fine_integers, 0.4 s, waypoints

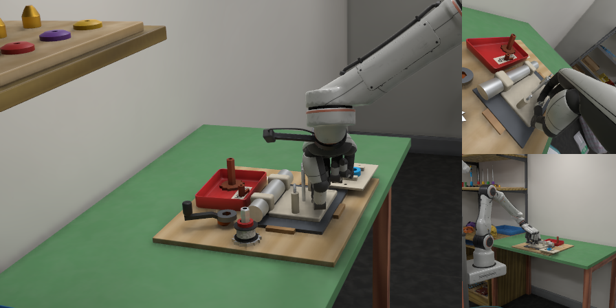R 543 16 39, 2 -4 -100, 46 -89 4, 0, tips 25 51 154, 26 80 156, 9 65 89, -15 61 79, -31 59 72. Base. Camera -66 1254 659, 52 -78 -34, -84 -53 -6
54327,1636,3868,30130,7407,169,48,2473,5067,15399,2585,8036,15598,939,6453,8870,-1473,6128,7947,-3124,5932,7219,0,0,0

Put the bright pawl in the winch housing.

54289,1619,3725,30143,7410,156,676,2455,4567,15437,2481,8500,15624,940,6456,8861,-1467,6106,7945,-3038,5889,7266,14,-5,0
